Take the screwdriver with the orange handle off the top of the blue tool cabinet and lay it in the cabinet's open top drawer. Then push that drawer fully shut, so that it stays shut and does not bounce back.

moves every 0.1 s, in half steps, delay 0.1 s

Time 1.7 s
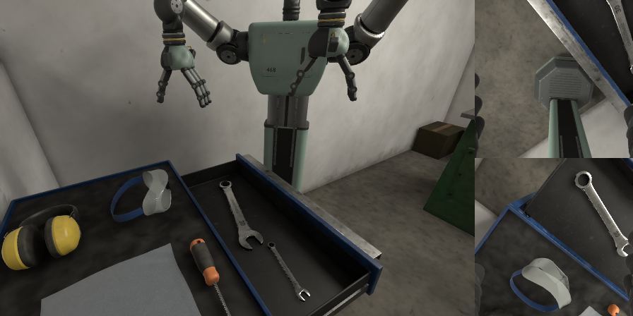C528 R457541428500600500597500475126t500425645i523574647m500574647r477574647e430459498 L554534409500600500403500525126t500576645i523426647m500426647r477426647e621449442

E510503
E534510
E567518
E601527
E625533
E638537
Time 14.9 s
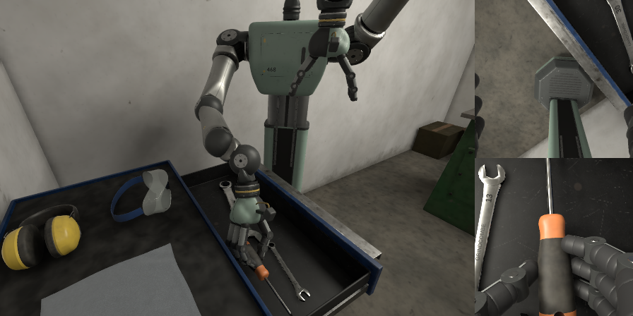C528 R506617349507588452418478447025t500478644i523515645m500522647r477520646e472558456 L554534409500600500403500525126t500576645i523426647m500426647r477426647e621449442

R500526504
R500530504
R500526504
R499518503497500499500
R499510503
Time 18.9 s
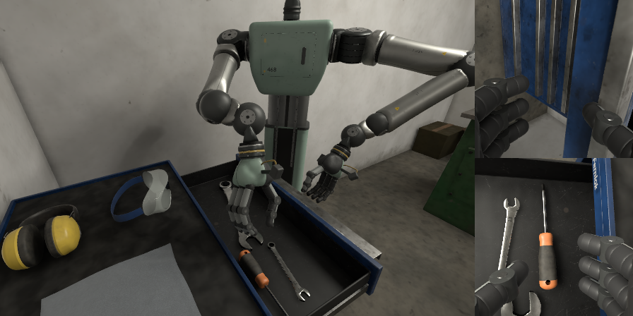C528 R509588351507587451418477447045t500468645i523530647m500531647r477531647e475551452 L558620417439571465438430464046t500535644i523471646m500471646r477471646e668528440

R507442506 L498498501t500496500i500501500m500501500r500501500
R505456507 Lt500500501i500497501m500497501r500497501
R502474506
hold
hold
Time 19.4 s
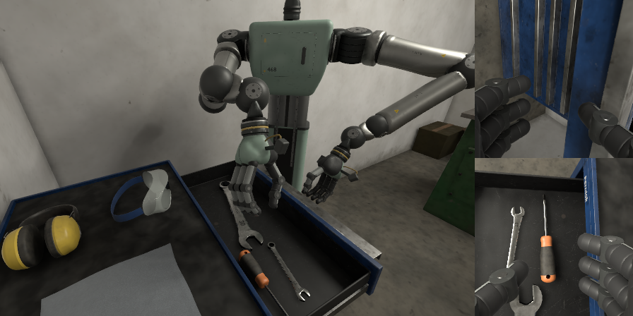C528 R510578352507587452418478447045t500468645i523530647m500531647r477531647e478546449 L558620417439571465439429464044t500532645i523470647m500470647r477470647e668528440

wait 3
L497498503
L498498505
R498498505
L499498503
hold
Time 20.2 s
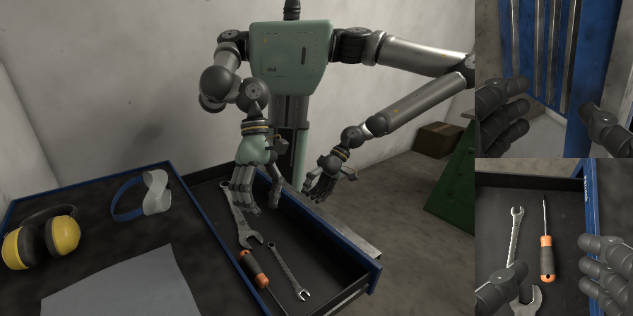C528 R510578352507587452418478447045t500468645i523530647m500531647r477531647e477546449 L558620417439571465439429464044t500532645i523470647m500470647r477470647e668528440

hold
L485496493
L470494483e479516484
Re495492498 L454494474e468516471
L441494468
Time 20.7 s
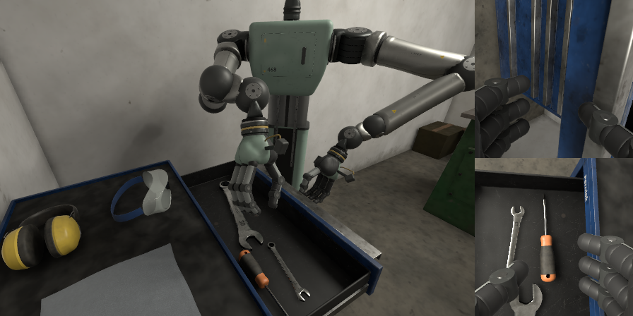C528 R510578352507587452418478447045t500468645i523530647m500531647r477531647e477545449 L552619414439571465439430464043t500530644i523470647m500470647r477470647e664531437

R497498503 L427494459
L414496451t500507502
R496500500 L408498447t500510503
L408496449t500512503
L409496450t500512503e411502454
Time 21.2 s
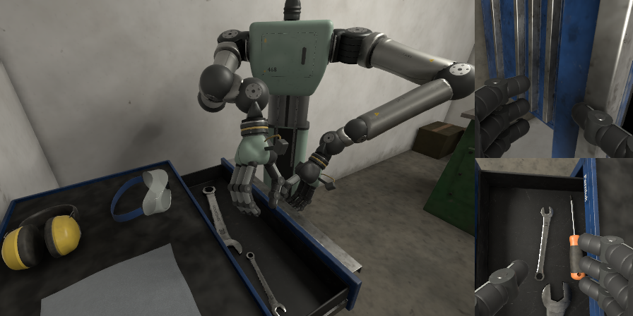C528 R510579352507587452418478447045t500468645i523530647m500531647r477531647e477545449 L530619400439571465438430465039t500527644i523470647m500470647r477470647e645533423

R500496506 L409494450t500513502e409504461
L410494452t500513502e412506469
L410492452t500513502e414504474
L412492454t500514502e413504479
L418492458e420504485
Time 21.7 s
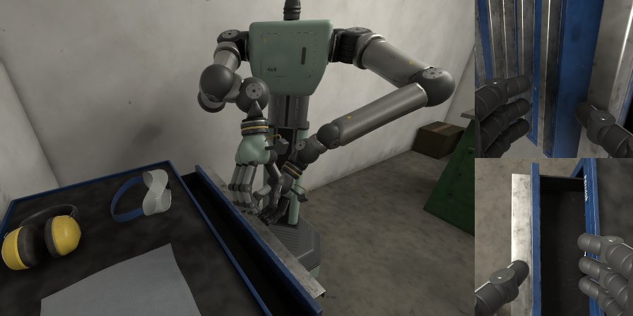C528 R510578352507587452418477447045t500468645i523530647m500531647r477531647e477545449 L509619388439571465438430464042t500530645i523470647m500470647r477470647e622534416

L431494464t500514501e430502490
L442492470
L456492478
L467494485t500509501
L474496486t500507501
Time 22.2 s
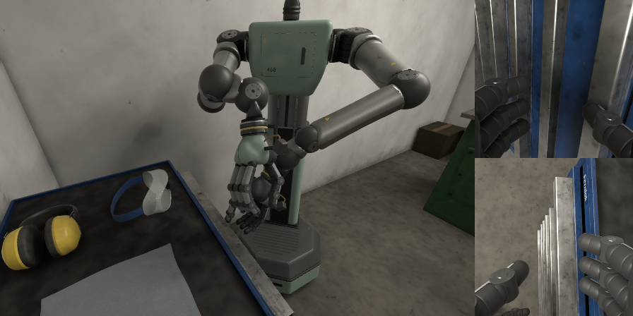C528 R510578352507587452418478447045t500468645i523530647m500531647r477531647e477545449 L496619381439571465438430464050t500538646i523470647m500470647r477470647e608535414

L476496487t500504500
L481498490t500494499
L479498489t500494500
L482502492t500496500
hold
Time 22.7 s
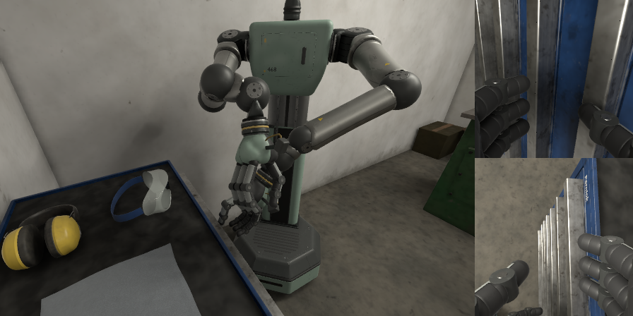C528 R510578352507587452418477447045t500468645i523530647m500531647r477531647e477545449 L492618378439571464439429465041t500529644i523470647m500470647r477470647e604535414

L493500498500500500500
R499498503 Lt500506502
Lt500508502
L499500503t500509502
L512498510t500514502i500496500m500496500r500496500
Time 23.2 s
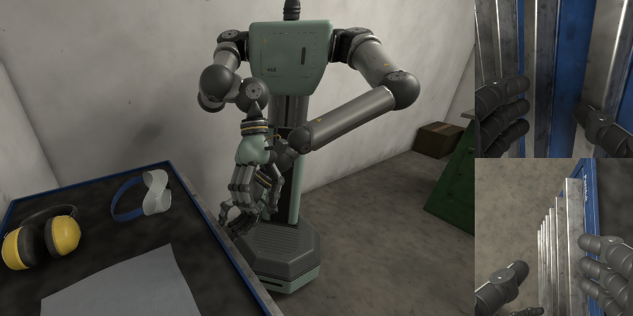C528 R510578352507587452418478447045t500468645i523530647m500531647r477531647e477545449 L492619378439570464439429465040t500527644i523470647m500470647r477470647e604535414

L531496520t500519502i500493500m500492500r500492500
L550490531t500519500i500490500m500489500r500489500
L561482537t500511499i500488500m500488500r500488500
R502496506 L563472537t500507499i500489500m500489500r500489500
R500498504 L557468532t500503500m500493500r500493500
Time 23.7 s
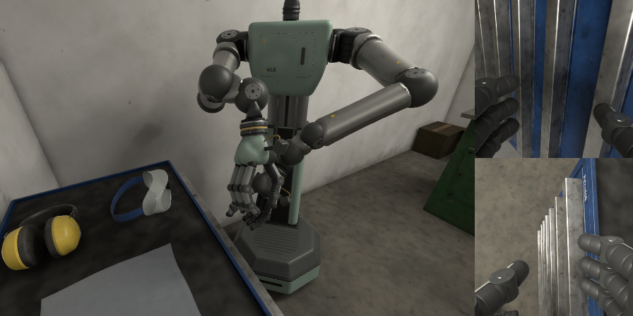C528 R510578352507587452418478447045t500468645i523530647m500531647r477531647e477545449 L506614386439570464439429465075t500548645i523456647m500455647r477455647e618533414

L544470526t500501500
L528476519
L515486512
hold
hold
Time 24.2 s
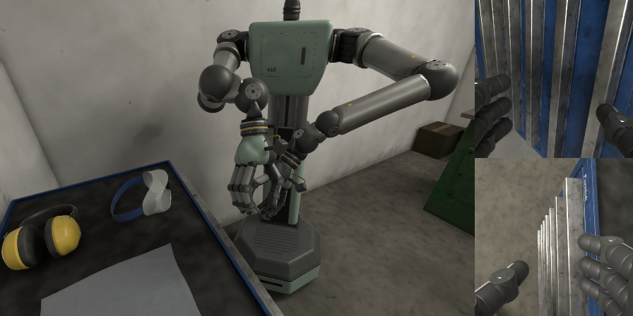C528 R510579352507587452418478447045t500468645i523530647m500531647r477531647e477545449 L511610390439570464439429465078t500549645i523453647m500453647r477453647e626529416

hold
hold
hold
hold
hold
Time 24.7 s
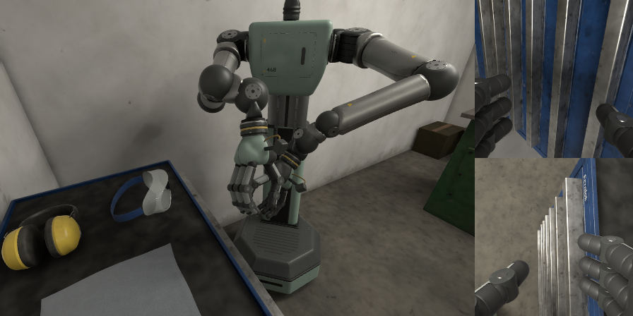C528 R510579352507587452418478447045t500468645i523530647m500531647r477531647e477545449 L511610390439571464439429465078t500549645i523453647m500453647r477453647e626529416

hold
hold
hold
hold
hold
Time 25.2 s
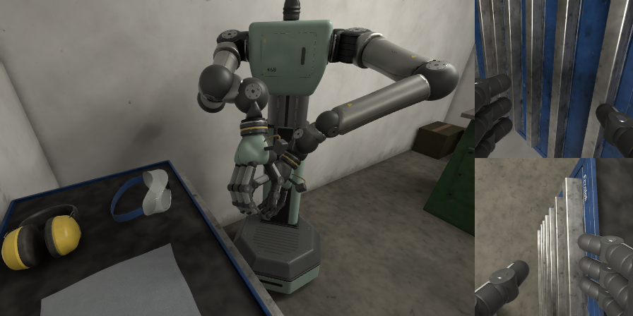C528 R510579352507587452418478447045t500468645i523530647m500531647r477531647e477545449 L511610390439571464439429465078t500549645i523453647m500453647r477453647e626529415

done
